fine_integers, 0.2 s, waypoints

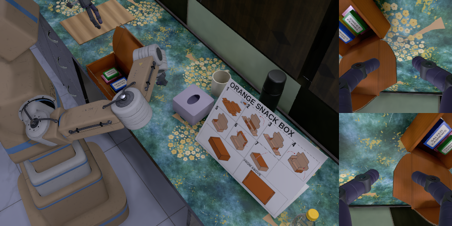R 463 -150 979, 13 47 -87, -60 74 31, 44, tips 0 -31 146, 0 30 146. L 423 266 980, 21 -44 -87, 45 84 -31, 43, tips 0 31 146, 0 -29 146. Base. Camera 49 -988 2006, 30 52 -80, 86 -51 0
46253,-14960,97909,-8546,26683,6101,4367,0,-3060,14635,0,2967,14640,42340,26646,97981,5936,27101,-5703,4327,0,3072,14639,0,-2915,14627,0,0,0

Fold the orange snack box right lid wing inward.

50548,-12292,95184,-11809,24539,9144,4156,0,-2807,14638,0,2725,14637,46735,24803,95480,9094,25193,-8486,4156,0,2818,14591,0,-2736,14631,19,-35,-6
